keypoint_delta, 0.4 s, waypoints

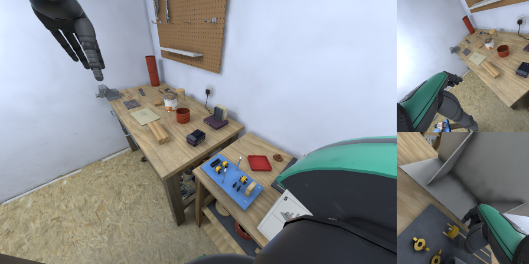R 545 563 191, -11 99 13, -76 0 -65, 25, tips 15 19 124, 15 74 126, 7 44 74, -10 40 66, -21 39 60. L -241 81 344, 0 100 0, 50 0 -87, 96, tips 15 12 123, 21 -106 124, 4 -106 125, -13 -107 122, -28 -104 102. Base. Head -30 38. Camera 626, 0 62 78, 100 0 0

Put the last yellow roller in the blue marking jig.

R501530501500501499500501499t500500500i500500500m500500500r500500500l501500499 L499501501500499500500500500 B500500500 E500500
